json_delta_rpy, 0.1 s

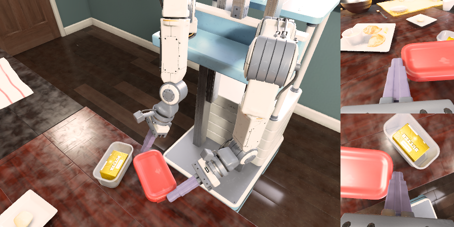R 702 1 104, 37 -22 -90, -43 -90 4, 0. L 773 179 101, 82 -40 -42, -43 -90 4, 0. Camera 1041 406 766, -55 -47 -69, -64 77 -1

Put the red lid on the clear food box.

{"right": {"position": {"x": -2.6, "y": -8.4, "z": -0.6}, "rotation": {"roll": 0.4, "pitch": 0.2, "yaw": -3.2}}, "left": {"position": {"x": 7.5, "y": -13.6, "z": 0.3}, "rotation": {"roll": 0.5, "pitch": 0.1, "yaw": -3.3}}}
